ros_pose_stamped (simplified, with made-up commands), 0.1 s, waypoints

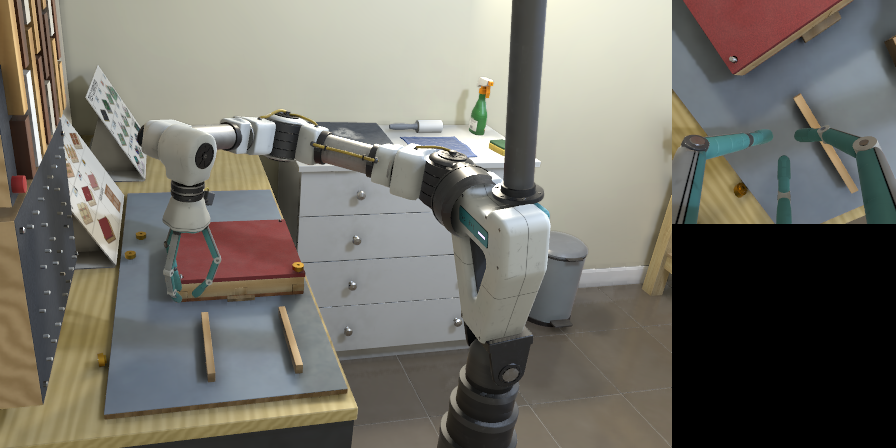R 604 -170 104, 6 -1 -100, -47 88 -4, 29, tips 0 -22 199, 18 10 200, -18 10 200. Base. Camera 625 943 784, -25 -87 -43, -97 24 7
pose: {position: {x: 0.6039, y: -0.1703, z: 0.1042}, orientation: {x: -0.240, y: 0.970, z: -0.011, w: 0.027}}
gripper: {position: 0.0293}
thumb: {thumb_x: 0.0000, thumb_y: -0.0215, thumb_z: 0.1994}
index: {index_x: 0.0184, index_y: 0.0103, index_z: 0.1997}
middle: {middle_x: -0.0178, middle_y: 0.0103, middle_z: 0.1996}
base: {forward: 0.0000, left: 0.0000, turn_left: 0.000}

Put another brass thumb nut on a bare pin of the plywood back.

pose: {position: {x: 0.6484, y: -0.1489, z: 0.0988}, orientation: {x: -0.298, y: 0.954, z: -0.011, w: 0.040}}
thumb: {thumb_x: 0.0000, thumb_y: -0.0214, thumb_z: 0.2000}
index: {index_x: 0.0186, index_y: 0.0106, index_z: 0.1998}
middle: {middle_x: -0.0181, middle_y: 0.0104, middle_z: 0.1997}
base: {forward: 0.0000, left: 0.0002, turn_left: 0.000}
